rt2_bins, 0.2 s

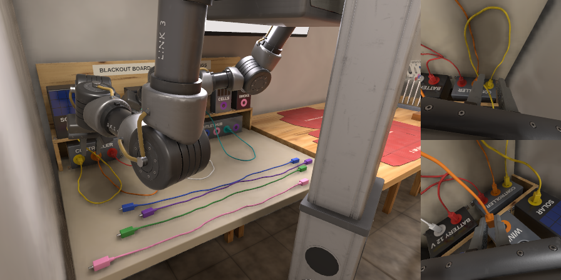R 551 60 154, 65 21 -73, 29 82 50, 14. L 499 213 129, 46 -8 -88, 37 92 11, 25. Base. Camera -172 534 437, 56 -73 -38, -79 -61 2

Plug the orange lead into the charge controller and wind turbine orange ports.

0 133 141 129 128 128 128 255 107 138 125 119 117 131 197 128 128 128
